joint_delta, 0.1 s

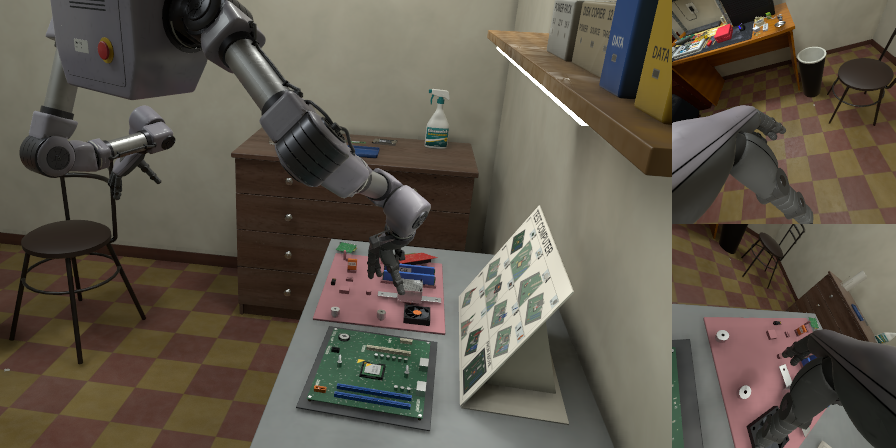R joints -31 58 103 80 -43 -73, 297 -473 94, 10 -17 -98, 43 90 -11, 96, tips 15 -10 124, 26 105 124, 5 103 126, -11 40 66, -27 37 60. L joints -29 -2 123 -27 -100 139, 219 359 139, 39 3 -92, 69 -67 27, 96, tips 15 12 123, 26 -105 124, 5 -106 125, -16 -106 122, -40 -102 103. Torso joints 618. Base. Camera -722 -1097 713, 74 56 -38, 62 -78 4

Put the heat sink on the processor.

Rt500498499i500500500m500503500r500500500l500500499
